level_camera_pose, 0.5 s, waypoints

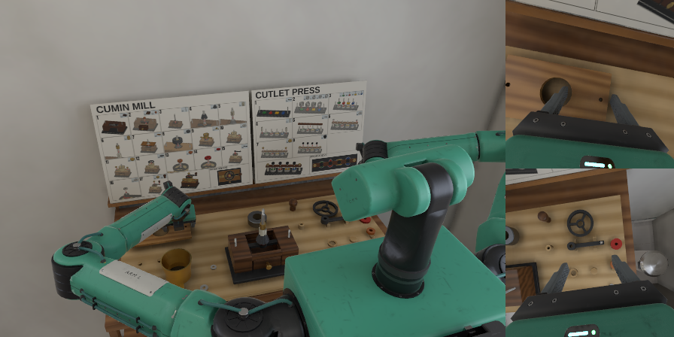R 330 766 1007, -10 94 33, 96 0 28, 84. L -250 890 1000, -11 87 47, 97 0 24, 83. Camera 932, 0 55 84, 100 0 0
R583692502490594533596500528084 L437722500489587547597500524083

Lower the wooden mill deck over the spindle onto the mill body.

L438722500489587547597500524060
